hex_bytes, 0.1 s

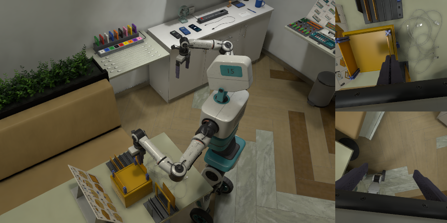R 137 1514 1861, 0 100 0, 55 0 84, 128. L -139 1641 1130, 0 100 0, 81 0 58, 2. Base. Camera 1906, 1 72 69, 100 -2 0

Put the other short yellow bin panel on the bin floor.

8008008008008008000008077FE89F800800800FFF800800800
